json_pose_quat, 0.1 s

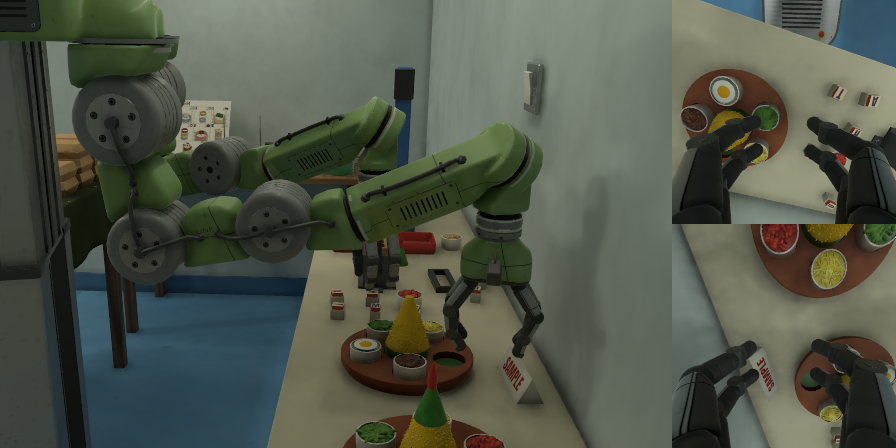R 548 -336 109, 0 0 -100, -90 44 0, 60, tips 18 -38 147, 18 39 146, -18 39 146, -18 -38 146. L 453 -86 119, 0 -1 -100, 0 100 -1, 50, tips 18 33 146, 18 -33 146, -18 -33 146, -18 33 146. Base. Camera 155 -1112 514, 21 94 -28, 98 -22 1
{"right": {"position": [0.548, -0.336, 0.109], "rotation": [0.001, 0.530, -0.848, 0.002], "gripper": 0.060, "thumb": [0.018, -0.038, 0.147], "index": [0.018, 0.039, 0.146], "middle": [-0.018, 0.039, 0.146], "ring": [-0.018, -0.038, 0.146]}, "left": {"position": [0.453, -0.086, 0.119], "rotation": [0.000, 0.000, 1.000, -0.005], "gripper": 0.050, "thumb": [0.018, 0.033, 0.146], "index": [0.018, -0.033, 0.146], "middle": [-0.018, -0.033, 0.146], "ring": [-0.018, 0.033, 0.146]}, "base": [0.000, 0.000, 0.000]}

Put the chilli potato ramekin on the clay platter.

{"right": {"position": [0.567, -0.284, 0.104], "rotation": [-0.002, 0.530, -0.848, 0.000], "index": [0.018, 0.038, 0.146], "middle": [-0.018, 0.038, 0.146], "ring": [-0.018, -0.039, 0.146]}, "left": {"position": [0.474, -0.034, 0.124], "rotation": [0.003, 0.016, 1.000, -0.001]}}
